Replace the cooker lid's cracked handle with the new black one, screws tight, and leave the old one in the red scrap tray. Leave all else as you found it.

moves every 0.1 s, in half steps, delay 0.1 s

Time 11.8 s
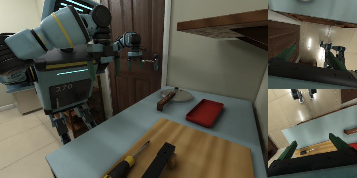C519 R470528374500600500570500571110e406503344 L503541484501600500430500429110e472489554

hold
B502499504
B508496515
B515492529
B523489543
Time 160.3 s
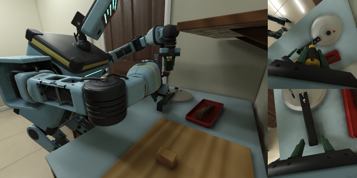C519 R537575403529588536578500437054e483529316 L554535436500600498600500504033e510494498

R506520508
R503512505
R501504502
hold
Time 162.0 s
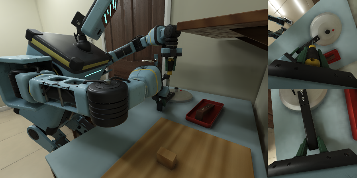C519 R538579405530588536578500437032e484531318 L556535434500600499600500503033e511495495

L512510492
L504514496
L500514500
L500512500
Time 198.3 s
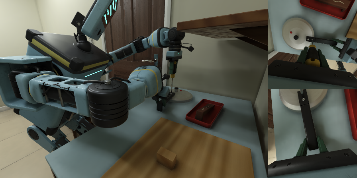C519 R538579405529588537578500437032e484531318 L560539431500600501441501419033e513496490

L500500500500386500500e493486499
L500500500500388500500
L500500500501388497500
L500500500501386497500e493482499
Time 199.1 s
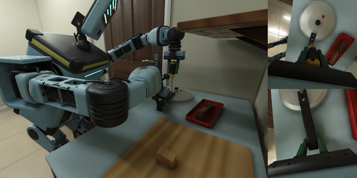C519 R538579405529588537578500437032e484531318 L559539431500600500589500454033e510490490

L500510500499434498500
L500518500
L500516500500496500500
hold
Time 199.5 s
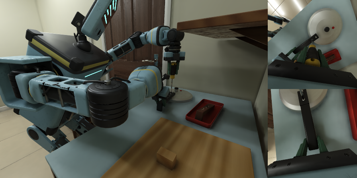C519 R538579405530588537578500437032e484531318 L559541431500600499600500503033e509488490

hold
hold
L501510502501538502500
L502510499501574502500
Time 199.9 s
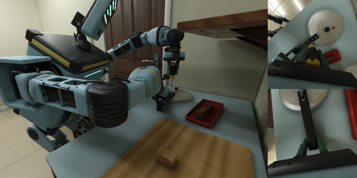C519 R538579405530588537578500437032e484531318 L559541431500600499600500500033e509488490

L503510501501586502500
L501510502500588500500e506512504
L501510502500590500500e504510504
L503510501500588500500e506514504
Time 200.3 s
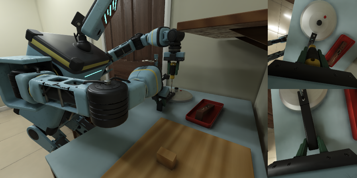C519 R538579405530588537578500437032e484531318 L559541431500600500582500442033e510491490

L503510501500568500500e506514504
L503510501500548500500e504510503
L503510501500538500500
L502500499500500500500
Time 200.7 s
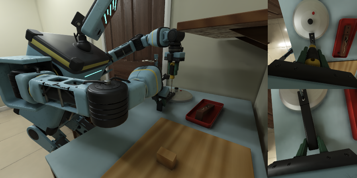C519 R538579405530588537578500437032e484531318 L559541431499600500551501414033e511492490

hold
L500500500
hold
hold
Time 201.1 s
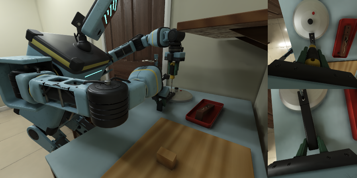C519 R538579405530588537578500437032e484531318 L559541431499600501554501416033e511493490

L500498500
L501484502
L502472504497494499500
L505478511497462499500
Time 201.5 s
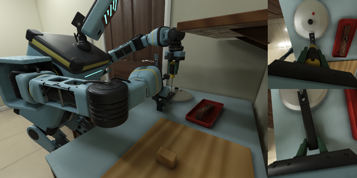C519 R538579405529588536578500437032e484531318 L559540431499600500553501415033e511492490

L510492520500428500500e492486506
L512500523500412500500e490482507
L513500522500408500500
L513500525502408499500
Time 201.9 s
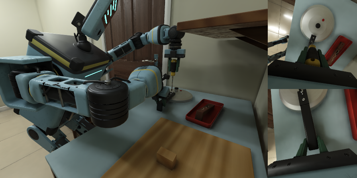C519 R538579405529588537578500437032e484531318 L561537435499600499585500447033e509489491

L511498521502416499500
L506500513500448500500
L504500504500480500500
hold
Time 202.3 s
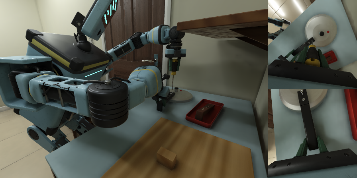C519 R538579405529588537578500437032e484531318 L563537439500600499600500503033e509489493

hold
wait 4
L499502489
L497504481
L499510485
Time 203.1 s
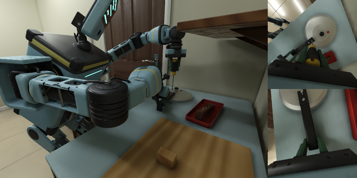C519 R538579405529588537578500437032e484531318 L563537438500600499600500503033e509489492

L499514494499500498500
L500514500e499498503
L498512501
L499510498
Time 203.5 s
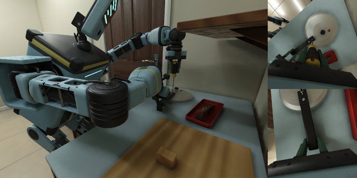C519 R538579405529588537578500437032e484531318 L563539436500600499600500503033e509489491

hold
hold
hold
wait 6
L500508500500550500500
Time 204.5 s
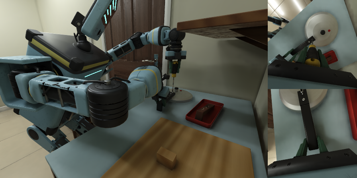C519 R538579405529588537578500437032e484531318 L563539436501600499600499503033e509489491

L500508500501600502500e507518505
L503508501499616503500e508518503
L502508499499618503500e506518504
L500508500498618501500e507518505
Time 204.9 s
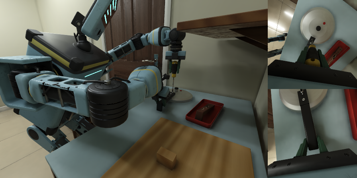C519 R538579405529588537578500437032e484531318 L563540436500600500591500458033e510491492

L500508500498618501500e507518505
L502508499498620501500e507520505
L502508499498620501500e507520505
L502506499498618501500e506516504
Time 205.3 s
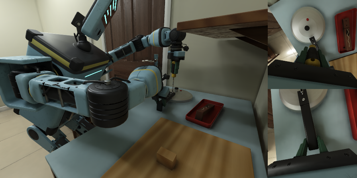C519 R538579405529588536578500437032e484531318 L563540436499600500514501401033e511494492

L502506499498618501500
L501506497498618501500e504516504
L502506499498618501500
L501506497496618502500e503512505
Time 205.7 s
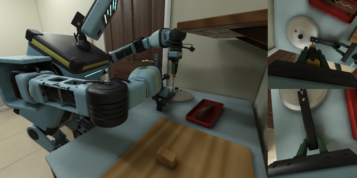C519 R538579405529588536578500437032e484531318 L563540437499600502441501419033e513497492

L502506499496618502500
L501506497498620501500e503512505
L501506497498620501500
L499506498496618502500e504512507
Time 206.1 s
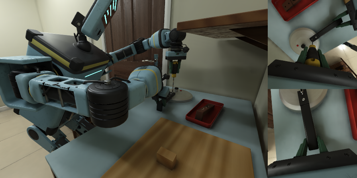C519 R538579405529588536578500437032e484531318 L563540437500600502400500506033e513499492

L499506498496618502500
L499506498498620501500
L501506497499620503500e503510501
L501506497497618504500
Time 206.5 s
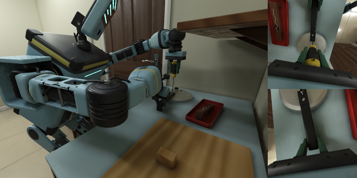C519 R538579405529588536578500437032e484531318 L563540437502600502442500581033e514502493

L499504498499610503500
L499496498498570501500
L499488498498516501500e497492499
L500488500498454501500e496486497
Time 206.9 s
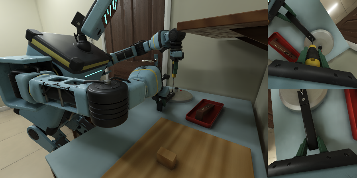C519 R538579405529588536578500437032e484531318 L563540436502600501511499599033e515503493

L500492500500408500500e496490497
L500500500500388500500e496488497
L500500500500384500500
L498498501500382500500
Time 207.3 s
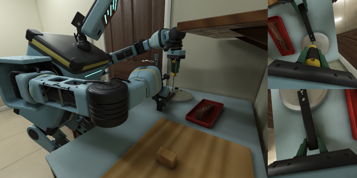C519 R538579405529588536578500437032e484531318 L563538436501600501456500590033e514501493

L498498501500382500500e497492499
L500500500500384500500
L500500500502384499500e495488498
L500500500500382500500
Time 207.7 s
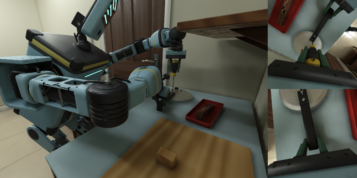C519 R538579405530588537578500437032e484531318 L563538436500600501403500523033e513499492

L500498500499382498500e496486500
L501500502500382500500
L500498500500384500500
L500500500500384500500e495486498
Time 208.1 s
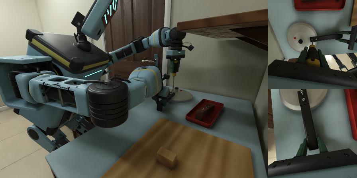C519 R538579405529588537578500437032e484531318 L563538436500600501414500449033e513497492

L500500500500382500500
L500500500500382500500
L500500500500382500500e492486502
L498500501502382499500
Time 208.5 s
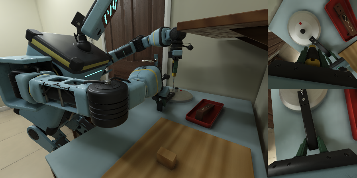C519 R538579405529588537578500437032e484531318 L563538436499600500497500400033e512495492

L499498498502384499500
L500500500499384498500e493482499
L500500500499382498500
L500498500499382498500
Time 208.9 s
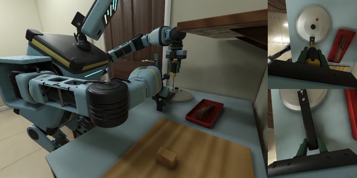C519 R538579405529588537578500437032e484531318 L563538436500600499575500434033e510491492

L500500500500390500500e494486496
L500508500500432500500
L500516500500476500500
L501514502
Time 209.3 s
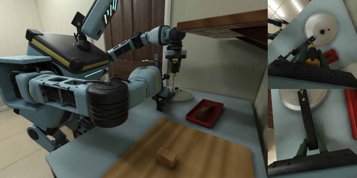C519 R538579405529588537578500437032e484531318 L563539436500600499600500501033e509488491

L500506500
hold
hold
L500506500500550500500
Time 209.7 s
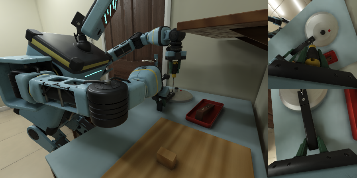C519 R538579405529588537578500437032e484531318 L563540436501600499600499503033e509489491

L500506500500600500500e506514504
L500506500500618500500
L502506499500618500500
L502506499499618503500e507516501
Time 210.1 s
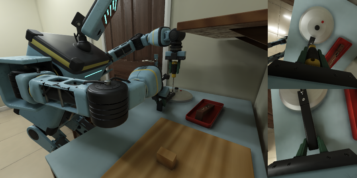C519 R538579405529588537578500437032e484532318 L563540436500600500579500439033e510491492

L502506499498620501500
L502506499498620501500
L502506499498620501500e506516504
L502506499498620501500
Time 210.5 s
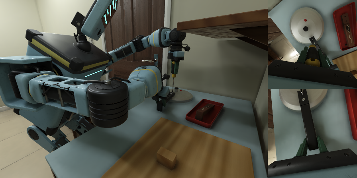C519 R538579405529588536578500437032e484531318 L563540436499600501514501401033e512495492

L502506499498620501500e504514504
L502506499498620501500
L501506497496620502500e503512505
L501506497496620502500
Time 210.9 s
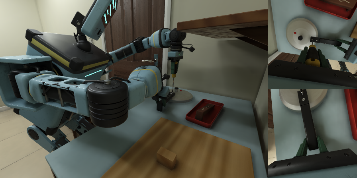C519 R538579405529588536578500437032e484531318 L563540437500600502425501434033e513497492

L501506497496620502500
L501506497496620502500e504516507
L501506497496620502500
L501506497496620502500e503510505
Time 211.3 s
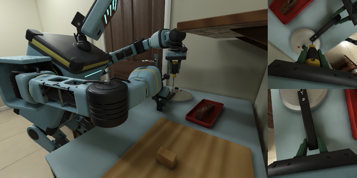C519 R538579405529588536578500437032e484531318 L563540437501600502401500517033e513499492

L501506497496620502500
L498506496498618501500
L498506496498620501500e503512505
L501506497497620504500
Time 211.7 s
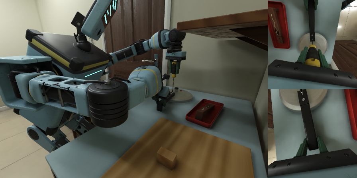C519 R538579405529588536578500437032e484531318 L563540436502600502450499587033e514502493

L501504497497612504500e502510504
L499496498498570501500
L499490498498518501500
L500488500498456501500
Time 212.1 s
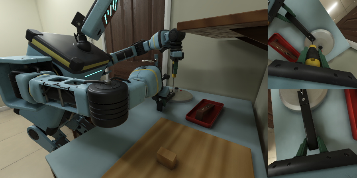C519 R538579405529588536578500437032e484531318 L563540436502600501511499599033e514503493

L500494500498408501500e498490496
L500498500500388500500
L498500501500384500500e497490499
L498500501500382500500
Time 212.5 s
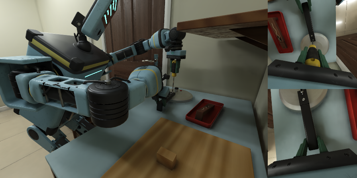C519 R538579405529588536578500437032e484531318 L563539436501600500447500585033e514501493

L500498500500382500500e496488497
L500500500500384500500
L500500500502384499500
L500500500500382500500e496488497
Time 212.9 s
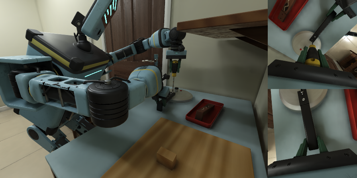C519 R538579405529588537578500437032e484531318 L563539436500600501401500513033e513499492

L500498500500382500500
L501498502500382500500e495486498
L500500500500382500500
L500498500500382500500
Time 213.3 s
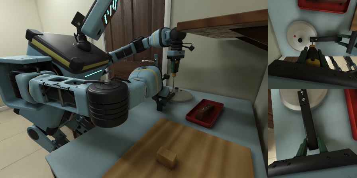C519 R538579405530588537578500437032e484531318 L563539436499600501428500431033e513497492

L498500501500384500500e494486501
L500500500502384499500
L499498498501382497500
L500500500499382498500e494484501
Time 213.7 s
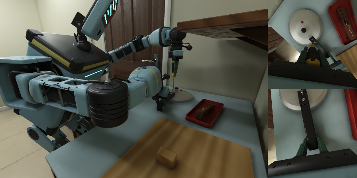C519 R538579405529588537578500437032e484531318 L563538436499600500507500400033e512494492

L501500502500382500500
L500498500500382500500
L499500498499384498500e493484499
L500500500499384498500
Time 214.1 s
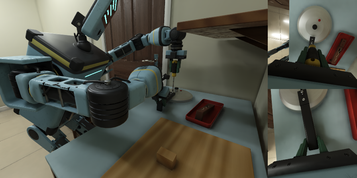C519 R538579405529588537578500437032e484531318 L563539436500600499582500443033e510492491

L500500500500390500500e491482496
L500508500500432500500
L500514500500476500500
L499514503500496500500
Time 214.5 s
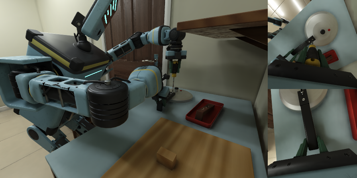C519 R538579405529588537578500437032e484531318 L563540436501600499600499502033e509488491

hold
hold
hold
hold
L500506500500508500500
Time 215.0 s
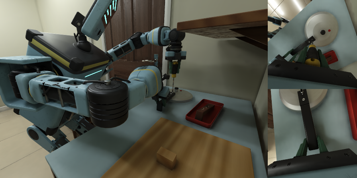C519 R538579405530588537578500437032e484531318 L563540436501600499600499503033e509488491

L500506500501550502500
L502506499501594502500
L502506499499614503500e508518503
L500506500498620501500
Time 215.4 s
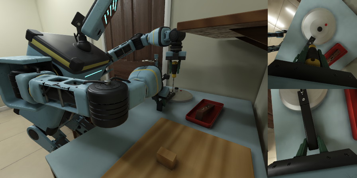C519 R538579405529588537578500437032e484531318 L563540436500600500591500458033e510491492

L500506500498620501500e505516506
L502506499498620501500
L502506499500620500500e506516504
L502506499498620501500
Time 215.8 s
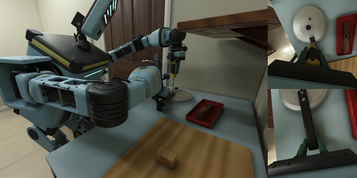C519 R538579405529588536578500437032e484531318 L563540436499600500525501403033e511494492

L502506499498620501500e504514504
L502506499498620501500
L501506497498620501500
L501506497496620502500e503512505
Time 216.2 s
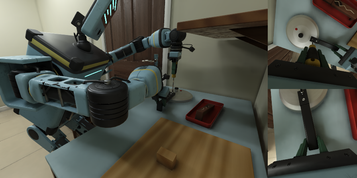C519 R538579405529588536578500437032e484531318 L563540436499600502441501419033e512496492

L501506497496620502500
L501506497496620502500
L501506497496620502500e504514507
L501506497496620502500
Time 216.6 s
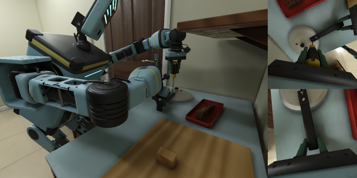C519 R538579405529588536578500437032e484531318 L563540437500600502400501495033e513499492

L501506497496620502500
L501506497496620502500e503510505
L499506498496618502500
L498506496498620501500
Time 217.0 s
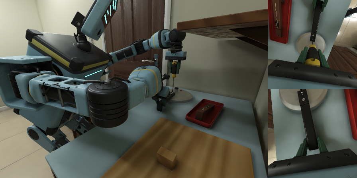C519 R538579405529588536578500437032e484531318 L563540437501600502425500566033e514501493

L498506496499620503500e504514503
L501504497497612504500
L499496498497570504500
L499488498498518501500
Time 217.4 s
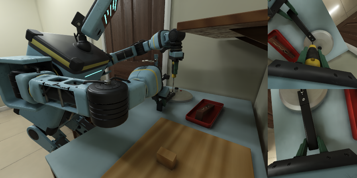C519 R538579405529588536578500437032e484531318 L563540436502600501508499600033e514503493

L499488498498458501500e496488497
L500494500498408501500e496486497
L501498502500386500500
L500500500500384500500e498490496
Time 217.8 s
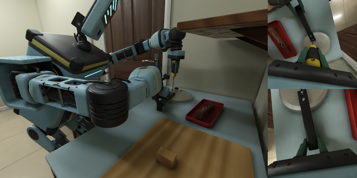C519 R538579405529588536578500437032e484531318 L563539436501600500466500594033e514501493

L498500501500384500500
L498498501500382500500
L500500500502382499500e495488498
L500500500502384499500
